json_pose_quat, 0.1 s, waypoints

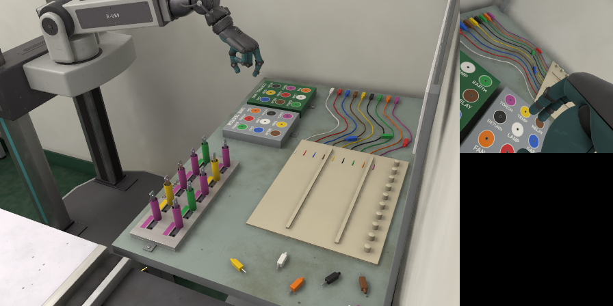R 637 100 976, 2 -3 -100, 100 1 1, 45, tips 14 17 121, 24 78 123, 6 78 123, -8 31 78, -18 32 70. Base. Camera 1185 -968 1517, -42 70 -57, 88 46 -7
{"arm": {"position": [0.637, 0.100, 0.976], "rotation": [0.018, 0.703, 0.711, -0.007], "gripper": 0.045, "thumb": [0.014, 0.017, 0.121], "index": [0.024, 0.078, 0.123], "middle": [0.006, 0.078, 0.123], "ring": [-0.008, 0.031, 0.078], "little": [-0.018, 0.032, 0.070]}, "base": [0.000, 0.000, 0.000]}

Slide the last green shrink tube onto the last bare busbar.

{"done": true}
